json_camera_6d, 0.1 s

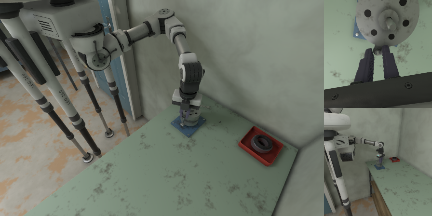R 101 30 675, 0 68 74, 95 22 -21, 16. Base. Camera 624, 1 -68 -74
{"arm": {"position": [0.101, 0.030, 0.675], "rotation": [0.304, -0.702, 0.644, 0.953, 0.222, -0.208], "gripper": 0.016}, "base": [0.000, 0.000, 0.000]}

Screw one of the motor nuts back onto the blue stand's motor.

{"arm": {"position": [0.101, 0.030, 0.675], "rotation": [0.345, -0.691, 0.635, 0.939, 0.252, -0.236], "gripper": 0.008}, "base": [0.000, 0.000, 0.000]}
